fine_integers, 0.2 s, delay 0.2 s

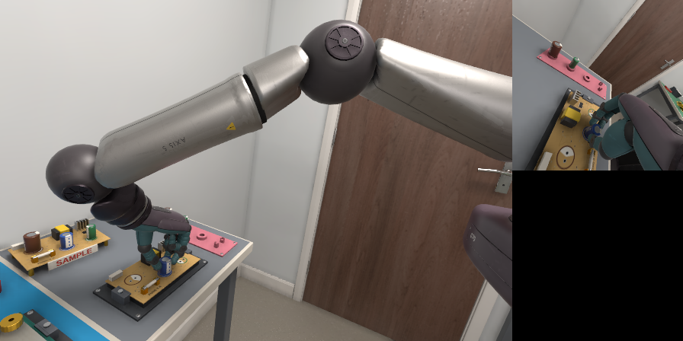R 648 39 47, -6 -7 -100, -31 -95 9, 13, tips 15 32 124, 24 59 125, 6 61 125, -10 43 56, -22 42 51. Camera 388 404 358, 26 -93 -26, -95 -30 12
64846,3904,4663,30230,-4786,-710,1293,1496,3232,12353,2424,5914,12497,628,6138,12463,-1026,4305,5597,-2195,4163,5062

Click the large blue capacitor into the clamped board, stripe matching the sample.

64843,3848,5338,30220,-4776,-713,2805,1456,2043,12380,2411,7197,12517,582,7333,12491,-1033,4218,5742,-2175,4113,5258
